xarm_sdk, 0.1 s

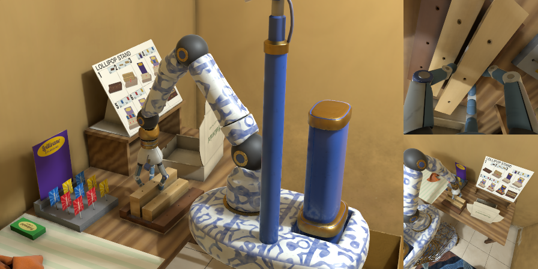R 475 -68 90, -1 0 -100, 100 -5 -1, 43, tips 0 -38 147, 23 14 145, -19 14 145. Base. Camera -425 1270 1038, 42 -80 -43, -89 -46 0
arm.set_servo_cartesian([474.9, -68.0, 90.1, -179.6, -0.2, 87.0])
arm.set_gripper_position(257)
arm.move_thumb(0.0, -37.6, 147.2)
arm.move_index(22.7, 14.5, 145.2)
arm.move_middle(-19.3, 14.3, 145.3)
base.move(0.0, 0.0, 0.0)

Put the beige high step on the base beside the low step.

arm.set_servo_cartesian([475.1, -67.8, 89.6, -179.5, -0.2, 87.1])
arm.set_gripper_position(286)
arm.move_thumb(0.0, -40.7, 147.2)
arm.move_index(25.7, 14.9, 145.4)
arm.move_middle(-22.4, 14.6, 145.4)
base.move(0.1, 0.0, 0.0)
